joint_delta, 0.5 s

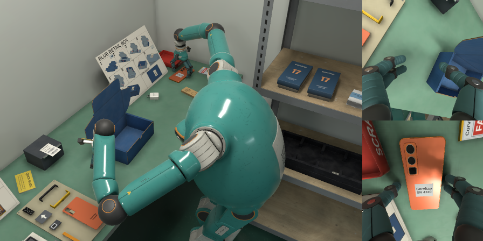R joints 61 98 -82 56 -57 64 -12, 354 -722 20, -1 0 -100, -93 37 1, 90, tips 0 -54 145, 12 53 146, -12 52 146. L joints 65 57 -36 123 -117 87 -7, 492 133 125, 38 -25 -89, 20 -92 34, 65, tips 0 41 141, 12 -40 142, -12 -40 142. Torso joints 443. Base. Camera -107 1117 1201, 19 -75 -63, -97 -24 -1

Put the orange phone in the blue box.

R490490500492504490496499t500500500i500500500m500500500 L501499499499500501500500t500500500i500500500m500500500 B500500500
